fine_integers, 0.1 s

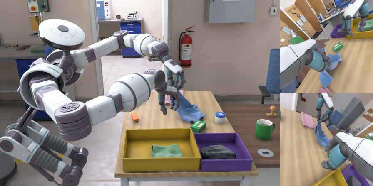R 732 -183 145, 6 6 -100, 70 71 9, 43, tips 21 27 153, 29 90 155, 6 89 155. L 795 61 174, 9 -8 -99, -73 67 -12, 0, tips 22 -44 155, 34 -61 154, 6 -68 155. Base. Camera 621 -1490 757, -3 93 -37, 100 2 -3
73216,-18324,14459,11792,28710,1264,4250,2104,2653,15293,2938,8959,15482,564,8929,15468,79539,6126,17417,-12469,28234,-1745,0,2216,-4435,15464,3418,-6067,15429,569,-6798,15467,0,0,0

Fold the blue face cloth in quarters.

72105,-18575,14459,11916,28655,1261,4266,2104,2665,15293,2941,8951,15484,582,8888,15447,78229,6010,19015,-12495,28297,-1667,0,2509,-7869,14054,2822,-4387,14677,668,-5792,14983,-10,6,1
